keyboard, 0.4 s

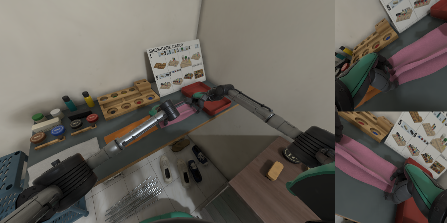R 160 495 538, -13 99 0, -54 -7 84, 25, tips 15 19 124, 15 74 126, 6 44 74, -10 40 66, -21 39 59. L -24 491 442, 5 99 12, 53 7 -84, 25, tips 15 -19 125, 15 -75 126, 6 -43 74, -10 -40 66, -22 -39 59. Base. Head -12 42. Camera 515, 1 70 72, 100 -1 0

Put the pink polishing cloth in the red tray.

R> r13 x8 thumb 0 5 -1 index 0 -5 0 L> r13 w1 x9 thumb 1 -5 0 index 1 4 -1
